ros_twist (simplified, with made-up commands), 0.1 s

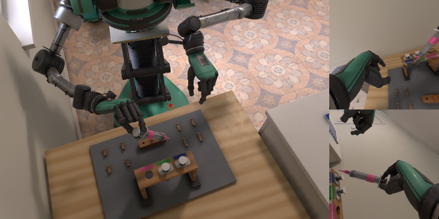R 682 -59 337, 86 41 -32, -7 69 72, 5, tips 13 32 125, 17 58 124, 7 45 63, -10 43 56, -21 38 54. L 572 140 293, 39 -17 -91, -87 -38 -30, 22, tips 15 -21 124, 15 -73 125, 7 -44 74, -10 -40 66, -22 -39 59. Base. Camera 1027 -22 1000, -52 6 -85, 17 98 -3

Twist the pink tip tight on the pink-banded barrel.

right_twist: {linear: {x: 0.086, y: 0.005, z: 0.022}, angular: {x: -0.98, y: -0.07, z: -0.42}}
right_gripper: {position: 0.000}
right_thumb: {thumb_x: 0.000, thumb_y: 0.000, thumb_z: 0.000}
right_index: {index_x: 0.000, index_y: 0.000, index_z: 0.000}
right_middle: {middle_x: 0.000, middle_y: 0.000, middle_z: 0.000}
right_ring: {ring_x: 0.000, ring_y: 0.000, ring_z: 0.000}
right_little: {little_x: 0.000, little_y: 0.000, little_z: 0.000}
left_twist: {linear: {x: -0.012, y: 0.025, z: -0.088}, angular: {x: 0.70, y: -0.79, z: -0.10}}
left_gripper: {position: 0.022}
left_thumb: {thumb_x: 0.000, thumb_y: 0.000, thumb_z: 0.000}
left_index: {index_x: 0.000, index_y: 0.000, index_z: 0.000}
left_middle: {middle_x: 0.000, middle_y: 0.000, middle_z: 0.000}
left_ring: {ring_x: 0.000, ring_y: 0.000, ring_z: 0.000}
left_little: {little_x: 0.000, little_y: 0.000, little_z: 0.000}
cmd_vel: {linear: {x: 0.000, y: 0.000}, angular: {z: 0.00}}
